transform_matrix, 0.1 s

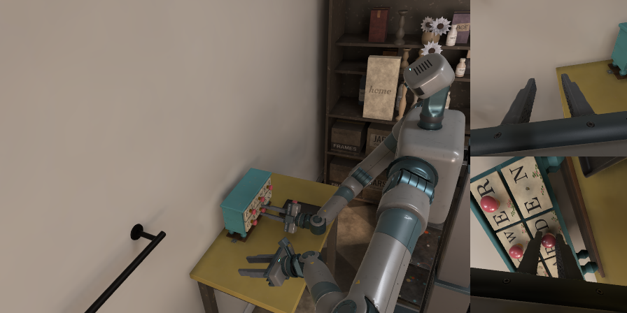R 657 2 85, 100 0 0, 0 51 -86, 25. L 512 429 230, 90 0 -43, 0 -100 0, 48. Base. Camera 54 1116 1199, 46 -71 -53, -87 -48 -11
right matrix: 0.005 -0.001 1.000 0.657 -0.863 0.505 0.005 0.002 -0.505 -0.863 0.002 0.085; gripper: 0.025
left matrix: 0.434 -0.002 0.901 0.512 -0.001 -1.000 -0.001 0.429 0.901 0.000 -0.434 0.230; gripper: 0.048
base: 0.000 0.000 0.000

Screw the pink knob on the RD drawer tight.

right matrix: 0.007 0.003 1.000 0.658 -0.952 0.307 0.006 0.002 -0.307 -0.952 0.005 0.085; gripper: 0.037
